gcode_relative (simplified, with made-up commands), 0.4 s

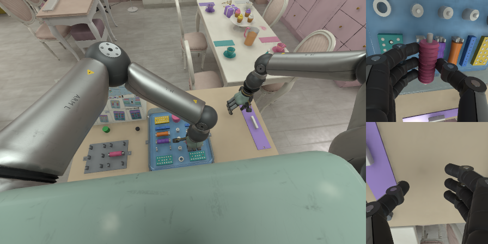R 513 -378 120, 0 1 -100, 0 100 1, 53, tips 0 -36 145, 23 34 147, 0 34 147, -23 34 147. L 346 -86 130, 20 1 -98, 98 0 20, 22, tips 0 21 145, 23 -19 147, 0 -19 146, -23 -19 146. Base. Camera 119 -12 783, 46 -6 -88, -12 -99 0

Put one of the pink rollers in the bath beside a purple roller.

T1 G91 G1 X0.0 Y0.3 Z0.1 A0.0 B0.0 C0.0 S52.2
T2 G91 G1 X2.1 Y-25.0 Z-36.8 A0.2 B-0.7 C-0.1 S7.4
